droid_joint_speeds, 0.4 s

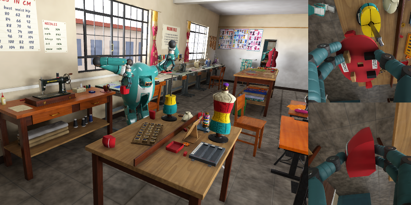R joints 107 102 -74 141 107 -97 46, 289 -328 1073, 6 -20 -98, 96 28 1, 44, tips 0 -31 145, 12 29 146, -12 32 146. L joints 129 32 -74 48 115 -108 -116, 509 11 1257, 1 -9 -100, 98 21 -1, 51, tips 0 33 145, 12 -39 146, -12 -32 146. Torso joints 473. Base. Camera 2067 -1222 1492, -79 55 -27, 56 83 5

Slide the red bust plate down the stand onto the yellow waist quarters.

[0.00, 0.00, 0.00, 0.00, 0.00, 0.00, 0.00, 0.76, 0.000, 0.000, 0.000, 0.000, 0.000, 0.000, 0.000, 0.000, 0.000, -0.09, 0.05, -0.01, -0.14, -0.10, 0.01, -0.21, 0.71, 0.000, 0.000, 0.000, 0.000, 0.000, 0.000, 0.000, 0.000, 0.000, 0.000, 0.000, 0.000, 0.000]
